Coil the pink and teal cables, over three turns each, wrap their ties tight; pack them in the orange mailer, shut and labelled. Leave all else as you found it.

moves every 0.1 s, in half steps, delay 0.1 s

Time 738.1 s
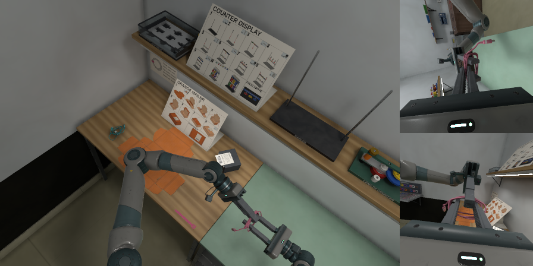C555 R578765334424500564564500576040e613831240 L587762328571538441471593524006e460760388

hold
R503504500
hold
hold
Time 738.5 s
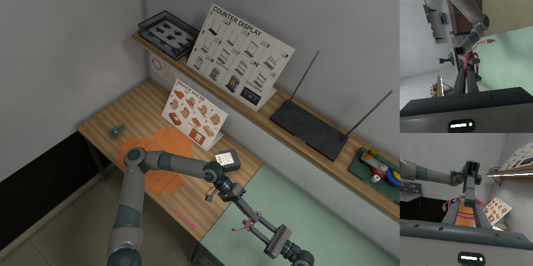C555 R578766334423500564564499577040e612831240 L587762328571538441471593524006e460760388

R500498497
R498496494
hold
hold
hold
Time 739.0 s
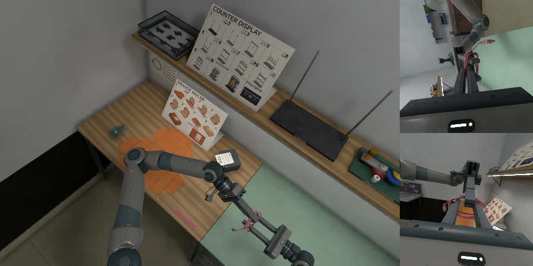C555 R578765334424500565565500576041e612831240 L586762328571538441471593524006e460760388

hold
hold
B500504500
B500512500
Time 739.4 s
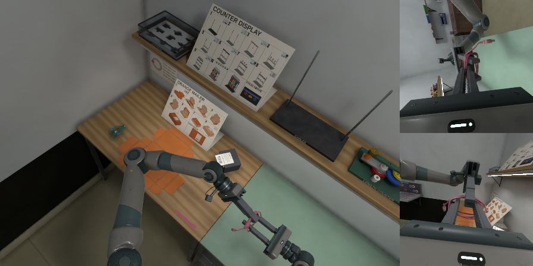C555 R578765334424500565565500576040e612831240 L586762328571538441471593524006e460760388

B500522500
B500532500
B500541500
B500549500
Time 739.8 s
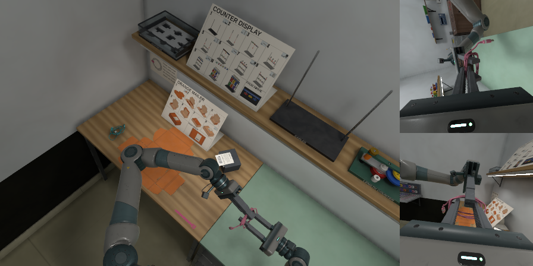C555 R573765338424500565565500576040e606831245 L581762332571538441471592525006e453760393

B499555500
B499561500
B499565501
B500569501
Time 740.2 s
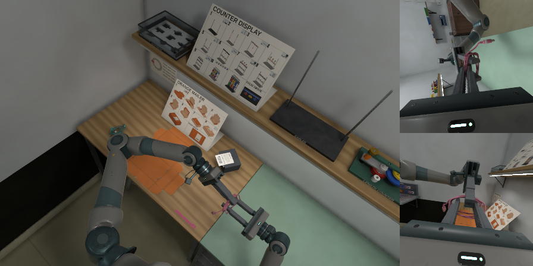C555 R555765353424500565565500576040e589831259 L563762347571538441471593524006e436760407

B500571501
L497498500 B500572500
B500571500
B500569500
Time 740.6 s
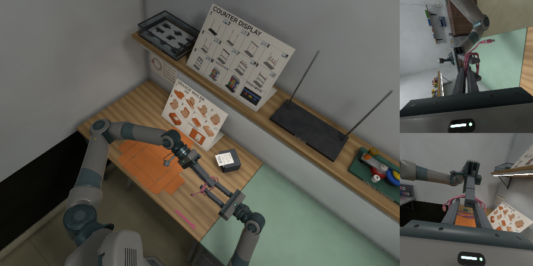C555 R532765372424500564564500576040e566831279 L540762367571538441471593524006e413760426

B499566500
B499561501
B500556501
B500549500
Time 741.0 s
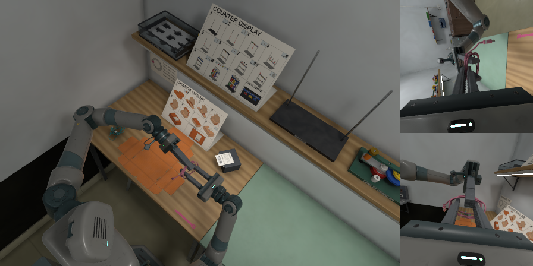C555 R510765390424500564564500576040e544831296 L518762385571538441471593524006e391760444

B500541500
B500532500
B500522500
B499513500
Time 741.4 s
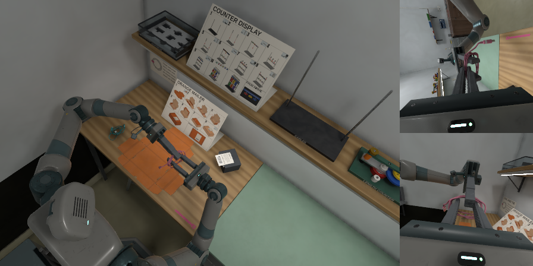C555 R496765402423500564564500577040e531831308 L504762397571538441471593524006e378760455

hold
hold
hold
hold
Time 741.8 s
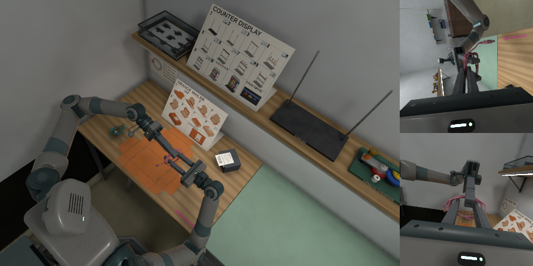C555 R493765403423500564564500577040e528831310 L502761398571538441471593524006e375759457

hold
hold
hold
hold
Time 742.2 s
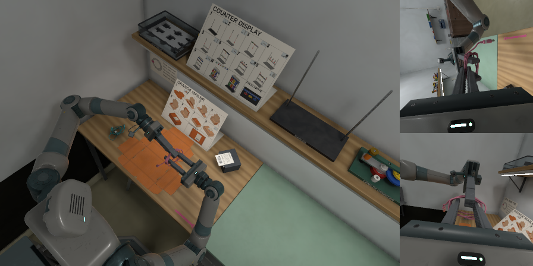C555 R493765404423500564564500577040e528831310 L502762398571538441471593524006e375760457

hold
hold
hold
R494496499
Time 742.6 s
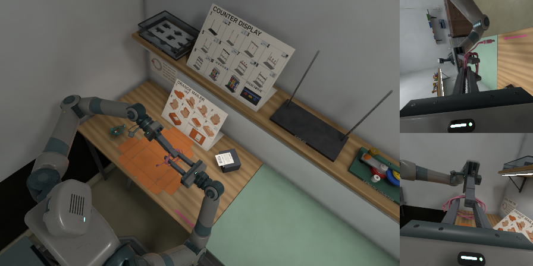C555 R494765404423500564564500577040e528831310 L502762398571538441471593524006e375760457

R493494501
R493494501
hold
hold
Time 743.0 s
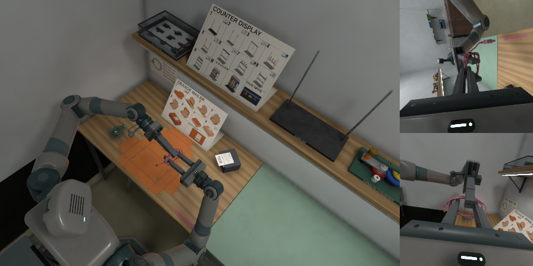C555 R493765404423500564564500577041e528831311 L502761398571538441471593524006e375760457

hold
hold
R494498499
R491496502
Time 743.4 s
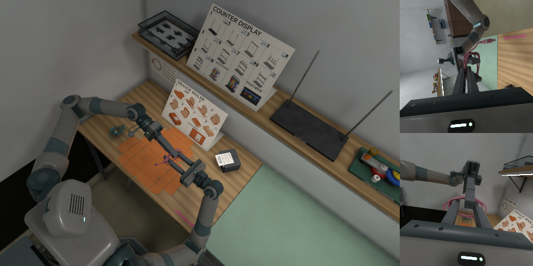C555 R493765404423500564564500577041e528831311 L502761398571538441471593524006e375760457

hold
R496496501
hold
hold
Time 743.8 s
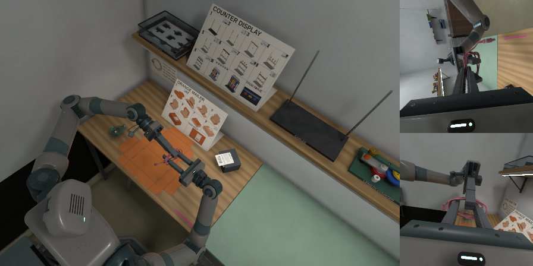C555 R492764405423500564564500577041e528831311 L502761398571538441471593524006e375760457

hold
R502498499
R503498500
hold
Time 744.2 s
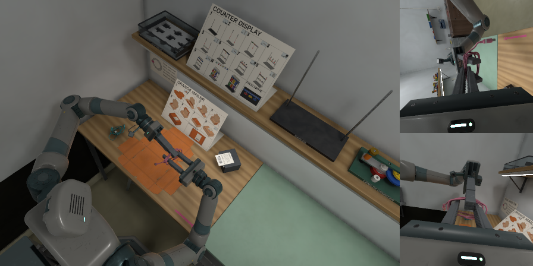C555 R492764405423500564564500577041e528831311 L502761398571538441471593524006e375760457

hold
hold
R503500500 L499498496
R504500502
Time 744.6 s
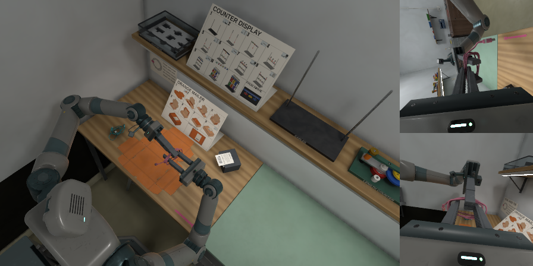C555 R492764405423500564564500577040e528831312 L502761398571538441471593524006e375760457

R505500504
hold
hold
hold
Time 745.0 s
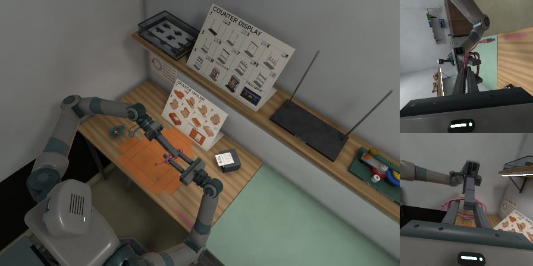C555 R492765406423500564564500577040e528830312 L502762399572538441471593524006e375760457

hold
R504500492
R506500488
R506502488
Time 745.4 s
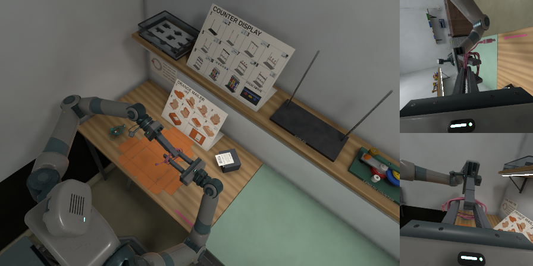C555 R492765406423500564564500577040e528830312 L502762399572538441471593524006e375760457

hold
R505500496
hold
hold
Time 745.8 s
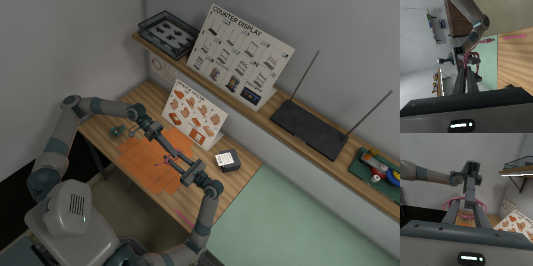C555 R493765404423500564564500577040e528831311 L502762398571538441471593524006e375760457

hold
R506500495
R511500491
R514500489
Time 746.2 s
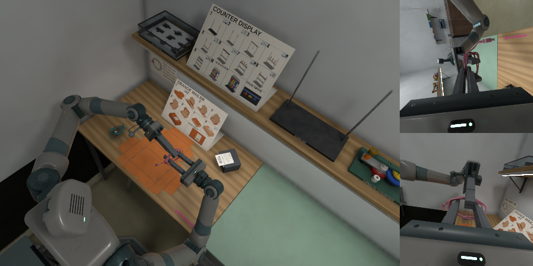C555 R493765404423500564564500577040e528831311 L502762398571538441471593524006e375760457

R516500488
R516500488
R498498501500500500500 L498498497
hold
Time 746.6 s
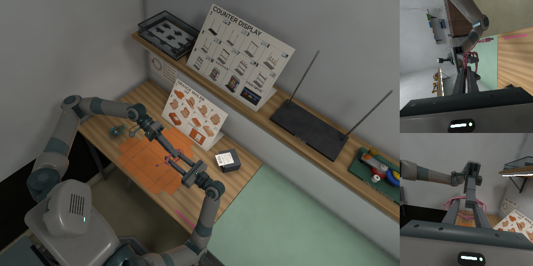C555 R494765403423500564564499577040e529831310 L503762398571538441471593524006e375760457

hold
hold
hold
L499498496
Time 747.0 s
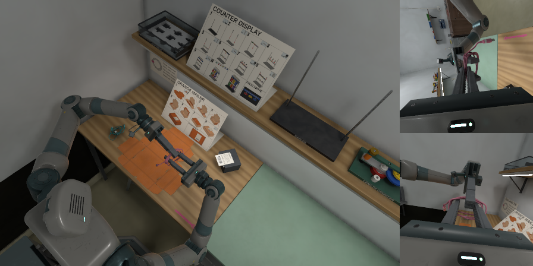C555 R493765404423501563563499577040e529830310 L502762398571538441471593524006e375760457

hold
R502500499
R500504500500502500500
R500508500
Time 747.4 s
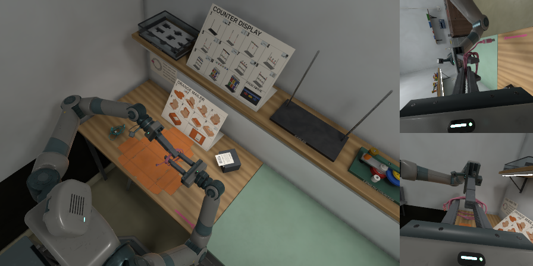C555 R494765404423500564564499577040e529830310 L502762398571538441471593524006e375760457

R500508500
hold
hold
hold
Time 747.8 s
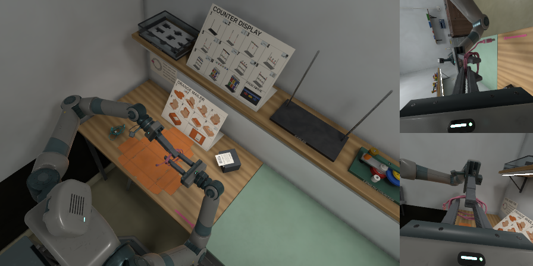C555 R493766404423500564564499577040e528831310 L503762398571538441471593524006e375760457

R500506497
R500512497
R500512497
R503508498
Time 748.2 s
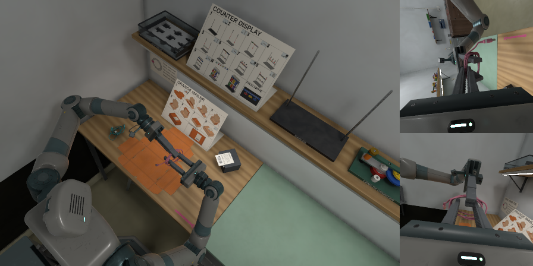C555 R493767404423500564564499577040e528831309 L503762398571538441471593524006e375760457

hold
hold
hold
R504504499498502501496
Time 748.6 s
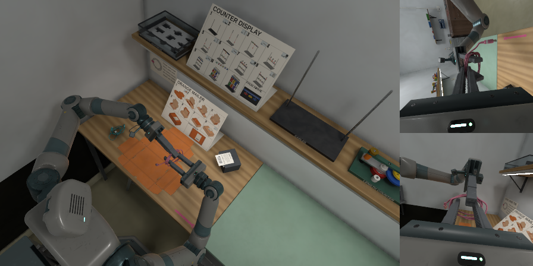C555 R493767404423500564564498577040e528832309 L503762398571538441470592524006e375760457

R506504501
R506504501
hold
hold
